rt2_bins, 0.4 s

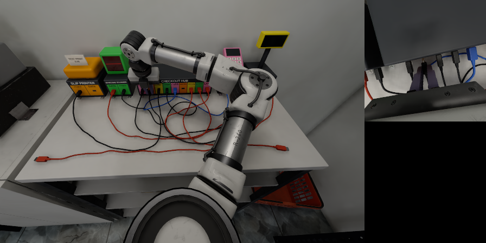R 763 146 51, 30 1 -96, 4 -100 0, 11. Base. Head 0 49. Camera 248 0 428, 66 0 -75, 0 -100 0

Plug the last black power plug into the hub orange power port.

0 140 129 127 130 121 128 254 128 128 128 128 128
